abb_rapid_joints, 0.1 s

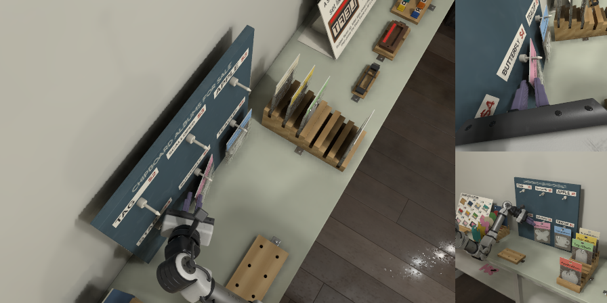R joints -30 34 11 94 -59 -95 -122, 854 47 172, 51 -66 -55, -84 -52 -14, 14. Torso joints 685. Base. Camera 606 187 1162, 26 -27 -93, -73 -68 0
MoveAbsJ [-29.7,34.2,11.4,93.5,-58.9,-94.5,-122.0], vmax, fine, tool0;
g_MoveTo 14.2;
Set_torso [685.0];
Set_base [0.0,0.0,0.0];

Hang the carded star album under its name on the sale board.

MoveAbsJ [-29.7,32.6,11.2,95.4,-57.8,-92.0,-120.7], vmax, fine, tool0;
